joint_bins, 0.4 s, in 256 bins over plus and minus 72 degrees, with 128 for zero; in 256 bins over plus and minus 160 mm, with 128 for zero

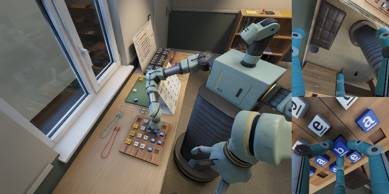R joints 59 44 -86 103 -144 92 74, 442 -226 857, 0 0 -100, -76 66 0, 32, tips 0 -24 146, 20 12 146, -22 12 146. L joints 126 25 -107 63 -108 131 -101, 560 209 1352, 0 0 -100, 0 -100 0, 142, tips 0 82 147, 71 -41 147, -71 -41 147. Torso joints 491. Base. Camera 776 196 1820, -37 -58 -73, -81 59 -6

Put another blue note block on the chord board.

126 129 128 129 126 125 129 30 128 128 128 128 128 128 128 128 128 128 128 128 128 128 128 128 255 128 128 128 128 128 128 128 128 128 128 128 128 128
